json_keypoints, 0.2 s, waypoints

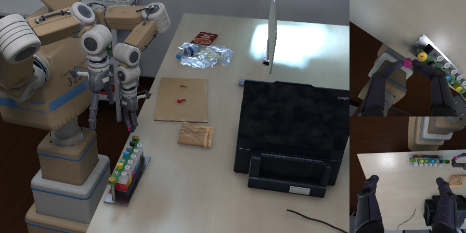R 280 -248 386, 0 0 -100, 0 100 0, 126, tips 0 -74 146, 0 74 147. L 258 47 135, 0 0 -100, 68 -73 0, 16, tips 0 17 146, 0 -16 146. Base. Camera 751 -1266 1094, -20 81 -55, 97 25 2
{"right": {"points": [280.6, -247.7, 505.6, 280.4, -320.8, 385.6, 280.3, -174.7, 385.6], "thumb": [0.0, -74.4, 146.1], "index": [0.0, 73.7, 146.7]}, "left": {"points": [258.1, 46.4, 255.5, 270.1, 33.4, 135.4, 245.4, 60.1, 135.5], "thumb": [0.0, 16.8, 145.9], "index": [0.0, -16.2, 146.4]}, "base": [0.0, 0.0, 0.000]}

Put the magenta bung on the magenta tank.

{"right": {"points": [280.2, -250.9, 505.0, 280.0, -323.8, 384.9, 279.9, -177.7, 385.1], "index": [0.0, 73.6, 146.8]}, "left": {"points": [257.8, 43.7, 255.7, 265.1, 36.2, 135.6, 250.0, 52.5, 135.7], "thumb": [0.0, 12.9, 144.5], "index": [0.0, -10.5, 144.4]}, "base": [20.9, -105.8, -0.002]}
